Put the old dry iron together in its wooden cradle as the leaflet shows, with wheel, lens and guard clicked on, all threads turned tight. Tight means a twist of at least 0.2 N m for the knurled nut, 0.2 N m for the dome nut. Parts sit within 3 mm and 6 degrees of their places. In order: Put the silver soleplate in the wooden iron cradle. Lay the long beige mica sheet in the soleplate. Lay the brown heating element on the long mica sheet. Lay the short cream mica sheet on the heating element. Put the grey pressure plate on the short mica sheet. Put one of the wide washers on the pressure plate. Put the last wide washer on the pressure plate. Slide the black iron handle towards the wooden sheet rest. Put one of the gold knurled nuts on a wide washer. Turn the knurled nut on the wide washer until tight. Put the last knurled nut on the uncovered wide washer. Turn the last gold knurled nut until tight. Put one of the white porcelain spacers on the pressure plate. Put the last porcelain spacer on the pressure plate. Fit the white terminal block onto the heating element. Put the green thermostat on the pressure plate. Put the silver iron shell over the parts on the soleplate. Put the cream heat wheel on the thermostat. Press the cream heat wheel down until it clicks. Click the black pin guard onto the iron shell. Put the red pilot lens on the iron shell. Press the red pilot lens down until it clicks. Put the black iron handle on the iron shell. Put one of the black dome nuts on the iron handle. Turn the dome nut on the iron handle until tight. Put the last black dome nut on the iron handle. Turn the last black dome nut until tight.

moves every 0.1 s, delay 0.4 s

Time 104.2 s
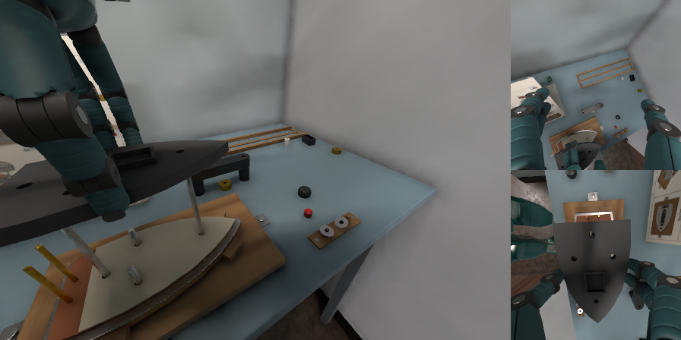C532 R472518281502600501450500586084t500447645i512550647m488547647e536425284 L471458332510587549598484509126t500575645i512426647m488426647e405430264 E492532

R500498500
R501499500
R501500500
R501500500
R500501500
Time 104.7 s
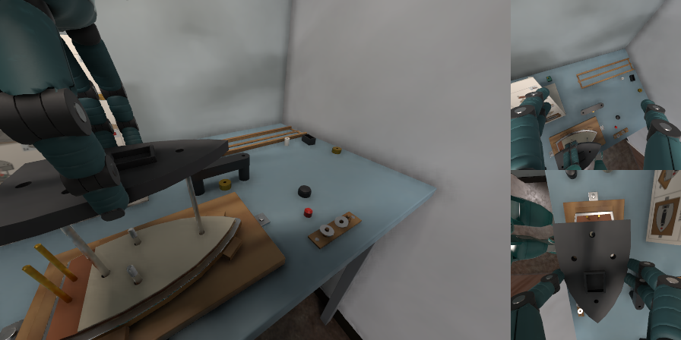C532 R472518281502600501450500586084t500447645i512550647m488547647e536425284 L471458332510587549598484509126t500575645i512426647m488426647e405430264 E492532

R500502500
R501501500
hold
hold
hold
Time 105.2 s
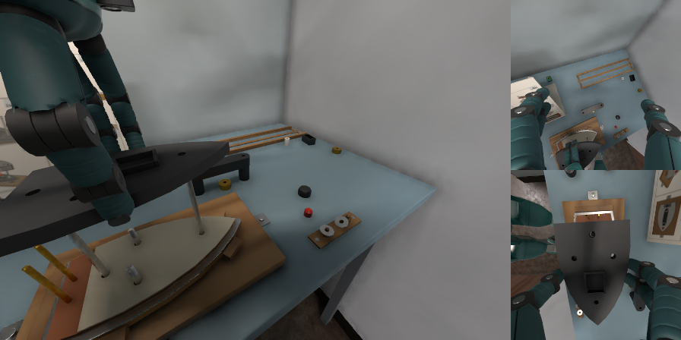C532 R472520282502600501450500586084t500447645i512550647m488547647e536426285 L471458332510587549598484509126t500575645i512426647m488426647e405430264 E492532

R500497499501500501500
R500498499502500502500
R500500499
R500501499
R500501499
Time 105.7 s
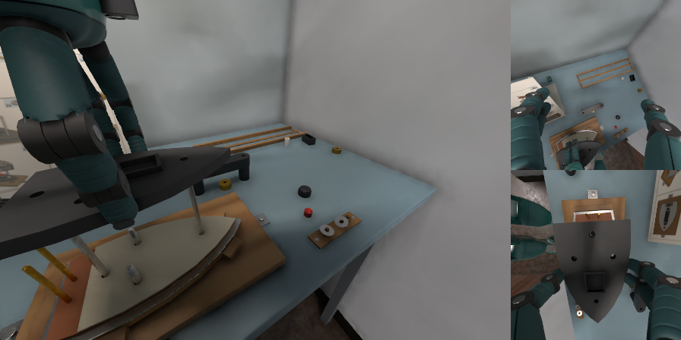C532 R472520282501600501450500586084t500447645i512550647m488547647e536426285 L471458332510587549598484509126t500575645i512426647m488426647e405430264 E492532

R500501500
R500501500
hold
R500497499
hold
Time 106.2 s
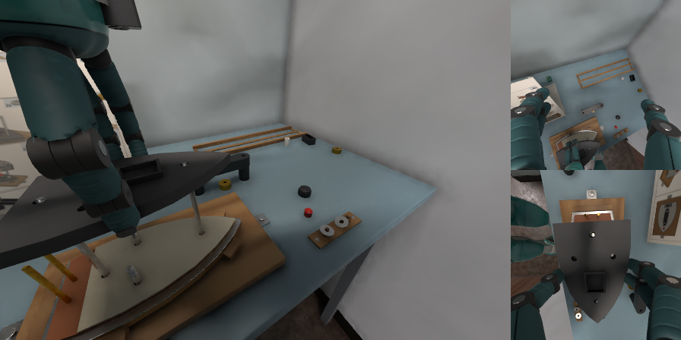C532 R472522282500600503450498586084t500447645i512550647m488547647e536426285 L471458332510587549598484509126t500575645i512426647m488426647e405430264 E492532

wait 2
R500506500
R500516500e493507501
R500526500e490512502
R500530500e489516503
R500524499e492514503
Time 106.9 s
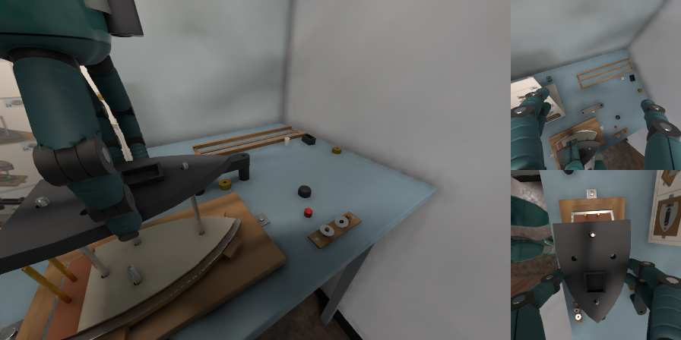C532 R472523282500600503450498586084t500447645i512550647m488547647e535427285 L471458332510587549598484509126t500575645i512426647m488426647e405430264 E492532

R500513500e494508501
R500504500
hold
hold
hold
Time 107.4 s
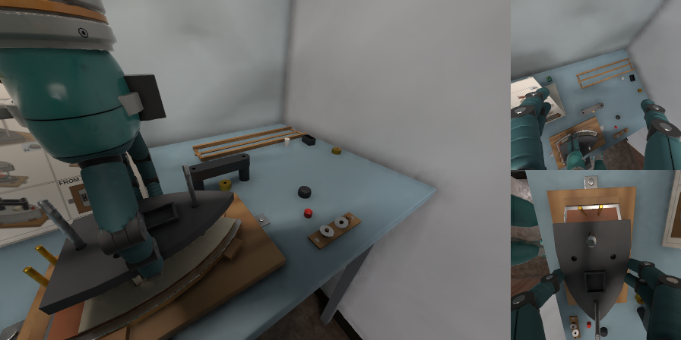C532 R472538282500600502450498586084t500447645i512550647m488547647e530435287 L471458332510587549598484509126t500575645i512426647m488426647e405430264 E492532

hold
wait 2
R500499500
R500501500
R501503499
R500502499
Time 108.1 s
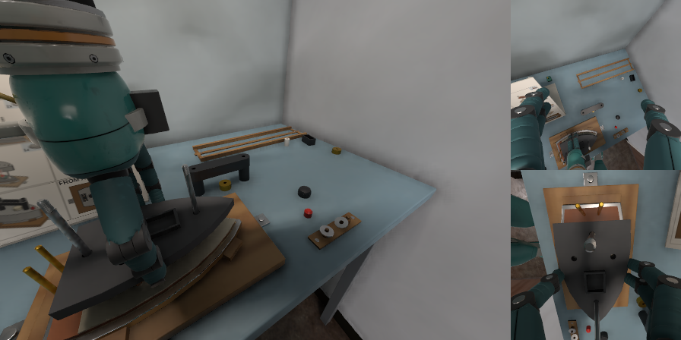C532 R472539282500600502450498586084t500447645i512550647m488547647e530435287 L471458332510587549598484509126t500575645i512426647m488426647e405430264 E492532

R500502499
R500503500
R500503500
R500503500
R500503500
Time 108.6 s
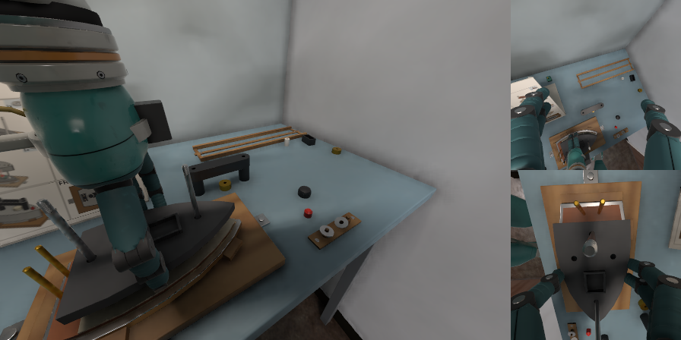C532 R472541282500600502450498586084t500447645i512550647m488547647e529436287 L471458332510587549598484509126t500575645i512426647m488426647e405430264 E492532

R501502500
R500502500
R500502499
R500503499
R500501500
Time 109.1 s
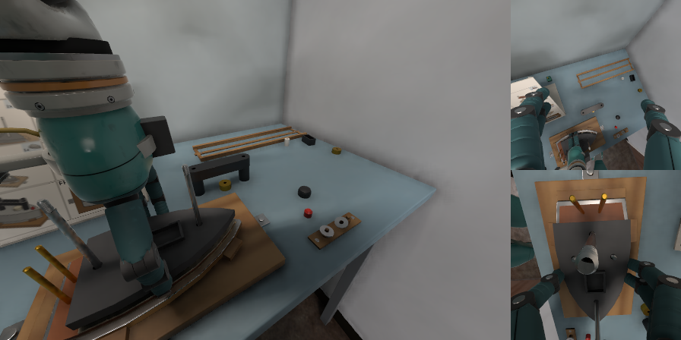C532 R472544282500600502450498586084t500447645i512550647m488547647e529439287 L471458332510587549598484509126t500575645i512426647m488426647e405430264 E492532

R500497500
hold
hold
hold
hold
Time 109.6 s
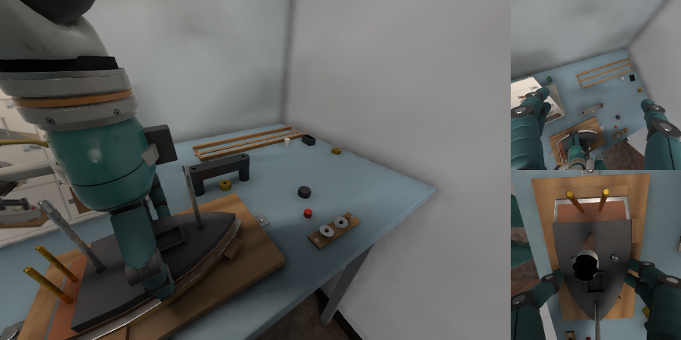C532 R472546282500600502450499587084t500447645i512550647m488547647e528440288 L471458332510587549598484509126t500575645i512426647m488426647e405430264 E492532

hold
R500500500t500536495i500470496m500471495
Rt500515500i500487500m500487499
Rt500499500i500501500m500501500
Rt500498500i500502500m500502500
Rt500498500i500503500m500503500
Rt500497500i500504500m500504500
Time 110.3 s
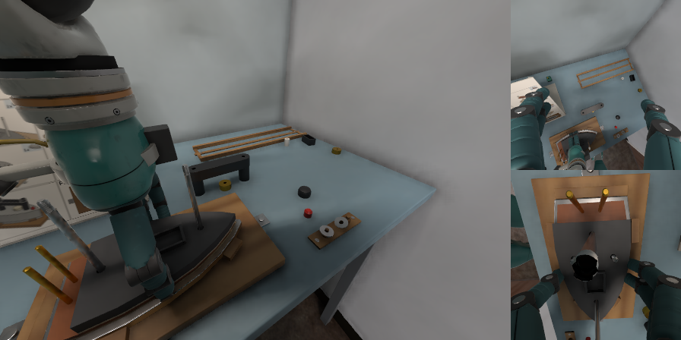C532 R472546282500600502450498586085t500446645i512550647m488547647e528440288 L471458331510587549598484509126t500575645i512426647m488426647e405430264 E492532

Rt500492500i500510500m500512500
Ri500508500
Rt500496500i500505500
hold
Rt500501500
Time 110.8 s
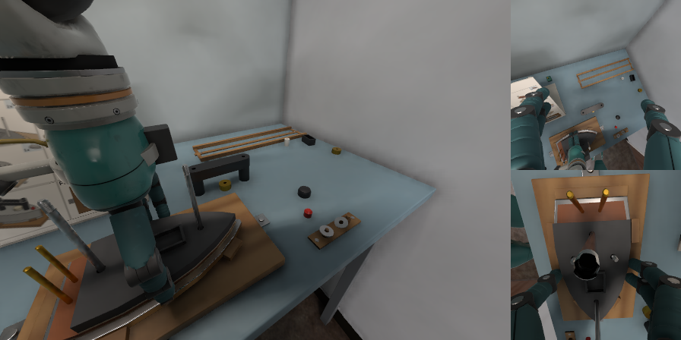C532 R472546282500600502450498586096t500441645i512556647m488553647e528440288 L471458332510587549598484509126t500575645i512426647m488426647e405430264 E492532

hold
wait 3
R500493500
R500485500
R500482500
R500483500
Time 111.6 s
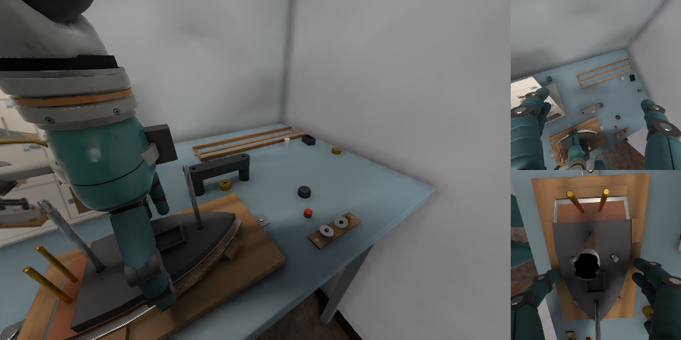C532 R472546282500600502450498586106t500438645i512561647m488561647e528440288 L471458332510587549598484509126t500575645i512426647m488426647e405430264 E492532

R500489500
hold
hold
hold
hold
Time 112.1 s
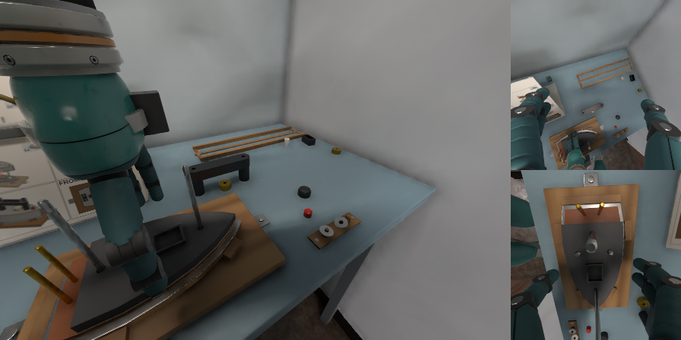C532 R472538282500600503450498586106t500438645i512561647m488561647e531435287 L471458332510587549598484509126t500575645i512426647m488426647e405430264 E492532

Rt500497501i500503500m500503500
Rt500493501i500508500m500508500
Rt500490501i500511500m500511500
Rt500491500i500510500m500510500
hold
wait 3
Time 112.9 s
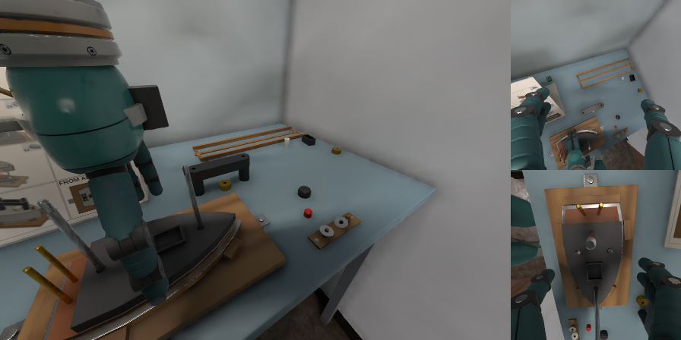C532 R472538282500600502450498586126t500428646i512572647m488572646e531435287 L471458332510587549598484509126t500575645i512426647m488426647e405430264 E492532

R500493500t500507500i500493500m500493500
R500485500t500512500i500488500m500488500
R500472500i500489500m500489500
R500461500t500509499i500490499m500489499e512477493
R503458501t500506500i500490500m500489500
R507462501t500506500i500489500m500489500
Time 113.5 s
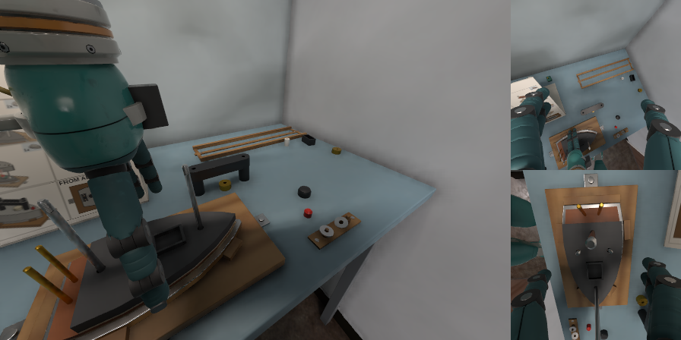C532 R472536282500600503450498586124t500429646i512570647m488570647e532433287 L471458332510587549598484509126t500575645i512426647m488426647e405430264 E492532

R517477503t500506500i500488500m500488500
R526492506t500507500i500489499m500488498
R536509508t500507499i500489494m500488493e529497505
R543521509t500508500i500488489m500487487e531502507
R546526509499500500500t500508498i500487485m500488486e534506508
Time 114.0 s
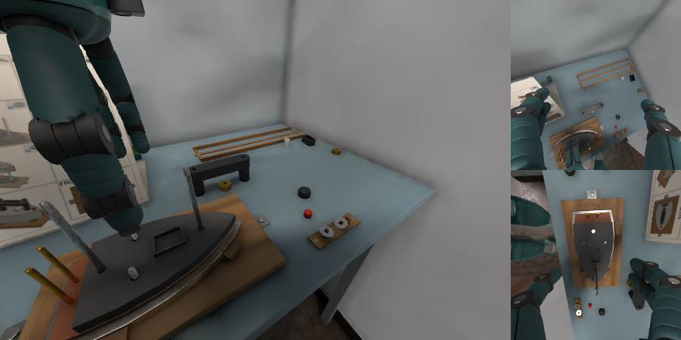C532 R474517282500600503450498586093t500442646i512553647m488552647e541423284 L471459332510587549598484509126t500575645i512426647m488426647e405430264 E492532

R547527509t500509495i500489489m500490490e535509508
R547527509499499500500t500509491i500490494m500490495e534509506
R547528508t500510488i500492498m500496499
R547527509t500511489m500495500
R546527509t500510492
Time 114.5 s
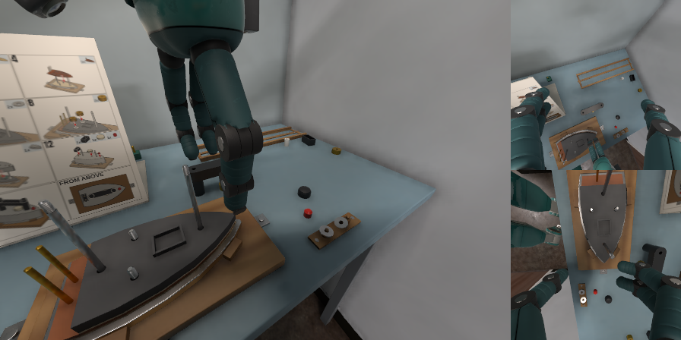C532 R496525287500600502450498586061t500454645i512533634m488532633e559424288 L471458331510587549598484509126t500575645i512426647m488426647e405430264 E492532

R539523508t500508496
R532519506t500506499e522509499
R521513504499500500500t500495503i500498499m500498499e514505499
R513507503t500503500i500499500m500499500
R506504501
